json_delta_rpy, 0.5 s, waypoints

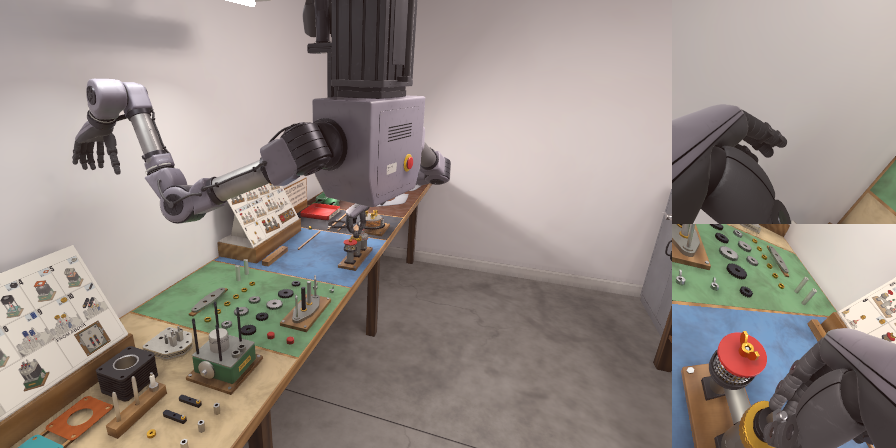R 359 -476 952, -1 0 -100, 57 82 0, 9, tips 15 32 125, 21 57 125, 5 55 125, -11 40 66, -27 38 59. L 593 425 1370, 0 0 -100, -100 0 0, 96, tips 15 12 123, 26 -105 124, 5 -106 125, -16 -106 122, -40 -102 103. Base. Camera -586 944 1618, 56 -75 -35, -80 -60 0

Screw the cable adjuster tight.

{"right": {"position": {"x": 2.3, "y": -2.3, "z": -0.7}, "rotation": {"roll": -0.1, "pitch": -0.2, "yaw": -47.3}, "grip": 0.00, "thumb": {"thumb_x": 0.7, "thumb_y": 16.4, "thumb_z": -4.4}, "index": {"index_x": -0.9, "index_y": -6.7, "index_z": -2.4}, "middle": {"middle_x": 0.0, "middle_y": -5.9, "middle_z": -2.3}, "ring": {"ring_x": -0.1, "ring_y": 0.0, "ring_z": -5.2}, "little": {"little_x": -0.1, "little_y": 0.0, "little_z": -4.3}}, "left": {"position": {"x": -0.2, "y": 0.0, "z": -0.2}}, "base": {"forward": -0.1, "left": -0.1, "turn_left": 0.0}}
